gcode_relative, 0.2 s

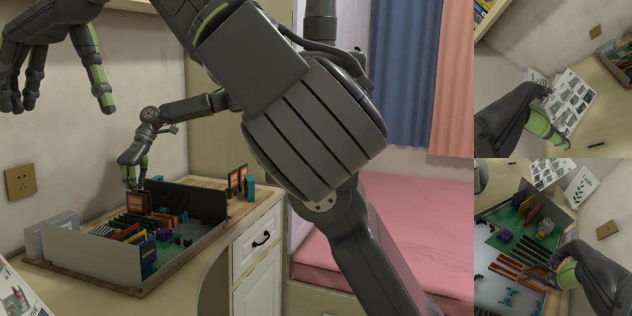R 579 -229 134, -1 1 -100, 22 97 1, 9, tips 15 35 124, 24 59 125, 7 59 125, -10 40 59, -21 39 53. L 285 430 473, 0 -2 -100, -100 0 0, 96, tips 15 12 123, 21 -106 124, 4 -106 125, -13 -107 122, -28 -104 102. Base. Camera -54 852 531, 27 -93 -25, -96 -28 -1

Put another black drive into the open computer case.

T1 G91 G1 X-26.0 Y-38.9 Z11.6 A-0.2 B0.0 C-10.9 S9.5
T1 M100 (ring) 0.1 0.3 1.3
T2 G91 G1 X0.3 Y0.6 Z-0.3
